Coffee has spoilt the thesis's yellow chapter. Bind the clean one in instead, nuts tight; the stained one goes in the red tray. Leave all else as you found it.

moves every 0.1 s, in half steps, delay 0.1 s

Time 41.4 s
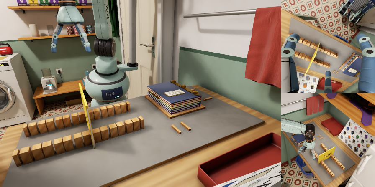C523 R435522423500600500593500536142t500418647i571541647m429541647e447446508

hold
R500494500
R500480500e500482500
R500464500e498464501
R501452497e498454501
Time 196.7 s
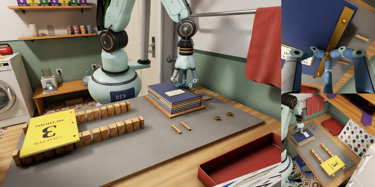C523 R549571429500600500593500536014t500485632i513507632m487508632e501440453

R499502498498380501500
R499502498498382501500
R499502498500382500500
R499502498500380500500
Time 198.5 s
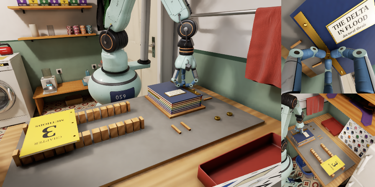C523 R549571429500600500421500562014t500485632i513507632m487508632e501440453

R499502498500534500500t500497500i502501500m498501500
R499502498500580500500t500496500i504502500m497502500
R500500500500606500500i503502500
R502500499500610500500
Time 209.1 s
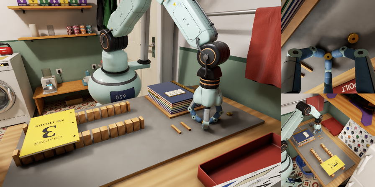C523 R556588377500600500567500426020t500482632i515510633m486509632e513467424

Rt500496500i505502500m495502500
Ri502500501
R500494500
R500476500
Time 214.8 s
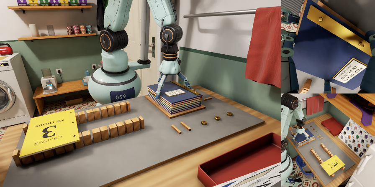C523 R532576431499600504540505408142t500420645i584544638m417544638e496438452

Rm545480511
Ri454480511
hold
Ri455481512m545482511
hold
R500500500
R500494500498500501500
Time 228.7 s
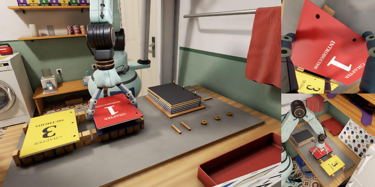C523 R471573389500600502540502408142t500413643i580544641m419544640e472440438

R500512500
Rt500508502i482493507m517494507
Rt500503501i494498503m506498503
Rt500499499i501501499m499500499
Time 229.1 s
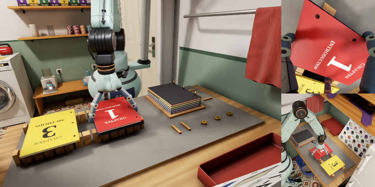C523 R471576389499600502540502408142t500413642i580544641m419544640e472441435

Rt500497499i503502498m498502498
Rt500495497i504503496m497503496
Rt500488491i508506493m492507493
Rt500489492i506505494
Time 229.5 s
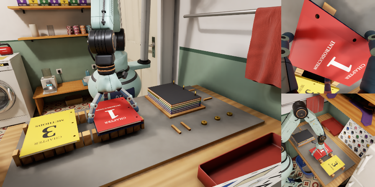C523 R471577389500600502540502408142t500408640i584546638m416546637e472441435

Rt500492495i503504497m497503498
hold
Ri500501500
R500498500
R500480500m501500500
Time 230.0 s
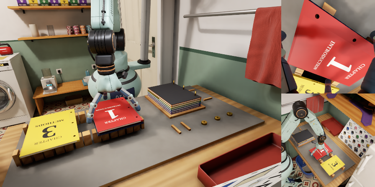C523 R471576389500600502540502408142t500398633i588551634m411551634e472441435

R503460501m500501500
R514442509
R532436522
R557456540
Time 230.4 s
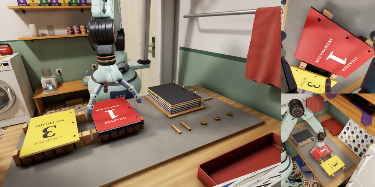C523 R473567390500600502540502408142t500398633i588551634m411551633e472437442

R577482553
R585494557
R585496557
R586496559
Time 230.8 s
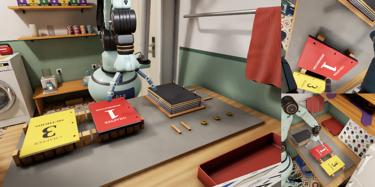C523 R489562401499600501540502408142t500398633i588551634m411552634e475433453

R588496560
R586498561
R588498560
R588498560
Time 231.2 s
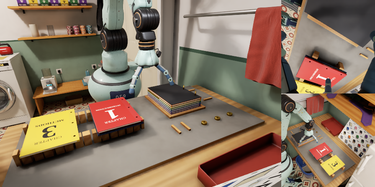C523 R508561413499600501540501408142t500398633i588551634m411552634e478432458

R586496561
R583496558502500499500
R578498551
R561500540
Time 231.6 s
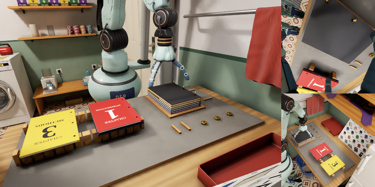C523 R527560426498600501540501408142t500398633i588551634m411552634e482432460

R544500530
R521500515
hold
hold
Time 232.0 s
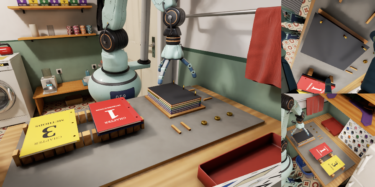C523 R534560431499600501540502408142t500398633i588551634m411552634e486433460

hold
R497518497
R493536494
R493550492
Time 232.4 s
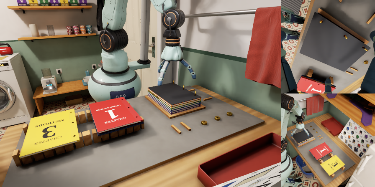C523 R534563430499600502540502408142t500398633i588551634m411552634e487433460

R493556492
R493546494
R497534497
R498528501
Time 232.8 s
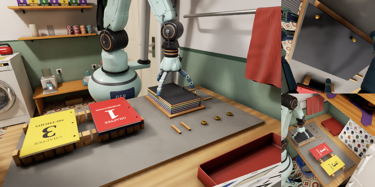C523 R533573429499600502540502408142t500398633i588551634m411552634e494437454

R498524501
R500514500
hold
hold
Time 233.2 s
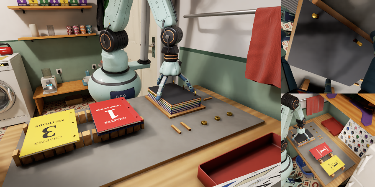C523 R532577429499600502540502408142t500398633i588551634m411552634e497439451

R500500500
Rt500507505i495497504m504497503
Rt500513509i490494508m510494507
Rt500512509
Rt500511507i489493508m511494508
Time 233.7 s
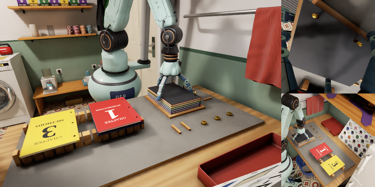C523 R532578429499600502540502408142t500407640i583548638m416548637e497439451

Rt500499499i498499501m502499501
Rt500500499i493497503m506497503
Rt500503500i489495505m510495505
Rt500506502i487494506m512494506
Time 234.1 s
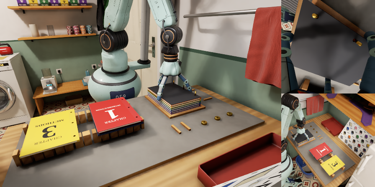C523 R532577429499600502540502408142t500411642i581546640m418546639e497439451

hold
Rt500503502
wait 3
R500494500
R500486500497500499500
R500478500m512496505
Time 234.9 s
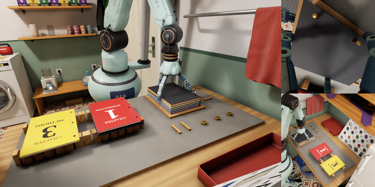C523 R532576429499600502540502408142t500412642i580545640m418545639e496439451

R500470500
R500464500
R500464500m511497505
R500478500
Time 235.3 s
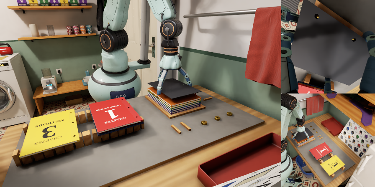C523 R532570429500600500540500408142t500412642i580544640m419545639e492436455

hold
Ri488497505
hold
hold
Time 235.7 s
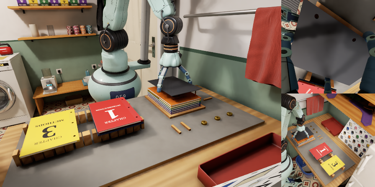C523 R532568429500600501540501408142t500412642i580544640m419545639e490435456

R482496488
R462494474
R441494459m512497505
R423496447
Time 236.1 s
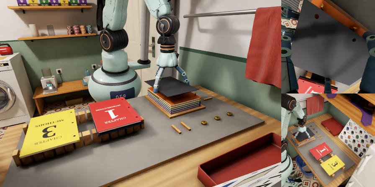C523 R527567425500600501540501408142t500412642i580545640m419545639e488434456

R412498440500500500500t500503501
R409500437
R409500439
R409500439498500501500
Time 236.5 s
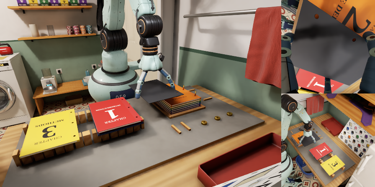C523 R508567413501600501540501408142t500412642i580545640m419545639e481433455

R409500437
R408500435
R409500437
R410502441
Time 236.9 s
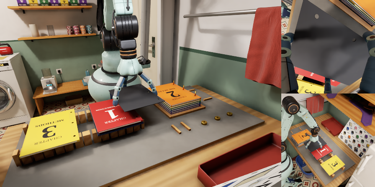C523 R488567400502600501540500408142t500412642i580545640m419545639e477434450

R420506445500502500500
R437514456i487497505
R461530472499500503500
R482542488
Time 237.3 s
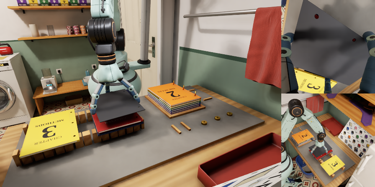C523 R472569389502600502540501408142t500412642i580545640m419545639e472437442

R495536498m513497506
R500526500
R500514500
Rt500502501i491498504m510498504
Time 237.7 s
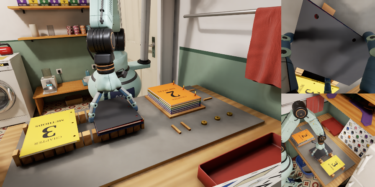C523 R471576389501600501540501408142t500411642i580545640m418545639e472441436

Rt500501501i497499502m503499502
Rt500499499i501501499m499500499
Rt500497498i503502498m497502498
Rt500495497i504503497m496503497
Rt500489492i508506494m492506494
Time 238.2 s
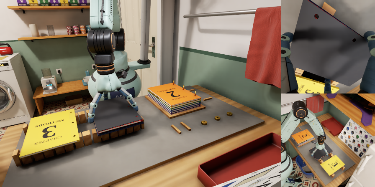C523 R471576389501600501540501408142t500409641i582546639m416546638e472441435

Ri506505495m494505495
Ri503503497m498502498
R502496499
R502480499
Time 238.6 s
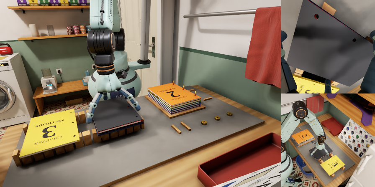C523 R471576389501600501540501408142t500399633i588551634m410551633e472441435

R503460501i499500501m501500501
R513444512t500500501i500501500m501500500
R532436522i500500499
R557456540i500500499
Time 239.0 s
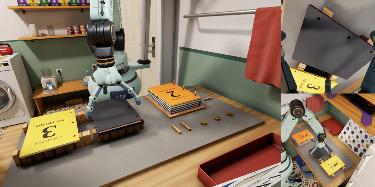C523 R472568389501600501540500408142t500398633i588551634m412551634e472437442

R577480553
R586494559503500501500i501500500
R586496561
R586498559
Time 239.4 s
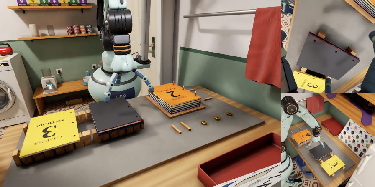C523 R487562399500600501540501408142t500398634i587550634m413550634e475433453

R586496559
R586496561502498499500
R586496559
R586498559504500499500
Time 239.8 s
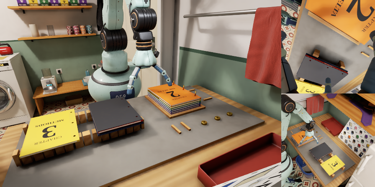C523 R506561412499600501540501408142t500398634i588551634m413550634e478431459

R588498560
R585498557502500499500
R580496555
R560498543
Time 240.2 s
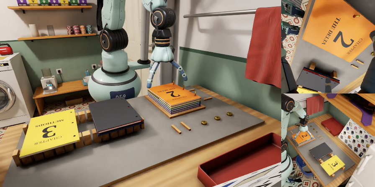C523 R525561424498600502540502408142t500398634i588551634m413550634e483432460

R541500529
R521500515
R506500504
hold
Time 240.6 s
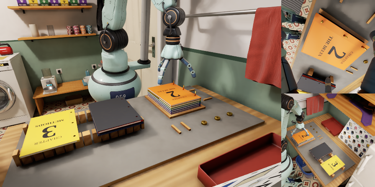C523 R534560431498600502540502408142t500398634i588551634m413550634e486433460

hold
R499518496
R495538493
R492552490
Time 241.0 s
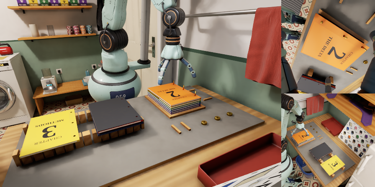C523 R534561431499600502540502408142t500398634i588551634m413550634e487433460

R490554491
R493546494
R497534497
R498528501
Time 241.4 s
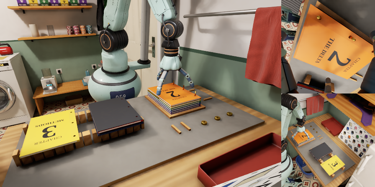C523 R532572429499600503540503408142t500398634i588551634m413550634e494437453

R501526502
R500516500
hold
hold
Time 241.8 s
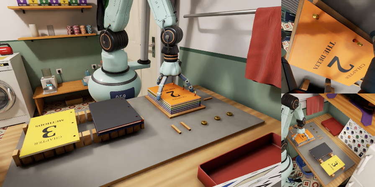C523 R532578429499600503540503408142t500398634i588551634m413550634e497439451

hold
Rt500514510i490494508m510494509
hold
Rt500514509m511494508
